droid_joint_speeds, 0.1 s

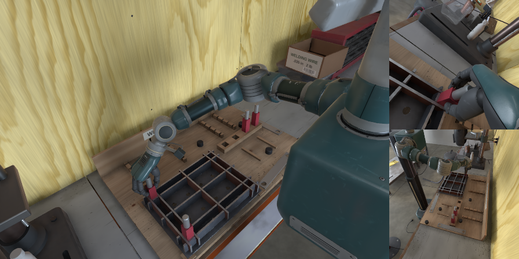R joints 80 14 -102 79 99 -40 -29, 522 150 101, 0 0 -100, 7 100 0, 24, tips 15 25 124, 23 64 125, 7 65 125, -10 43 56, -22 42 51. Torso joints 794. Base. Camera 25 371 749, 58 -53 -62, -70 -71 -6

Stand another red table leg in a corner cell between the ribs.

[0.00, 0.00, 0.00, 0.01, -0.01, 0.00, 0.01, 0.64, 0.000, -0.023, 0.000, 0.000, 0.031, 0.000, 0.000, 0.027, 0.000, 0.003, 0.000, 0.022, -0.005, -0.001, 0.017, 0.001, 0.000, 0.000, 0.00]
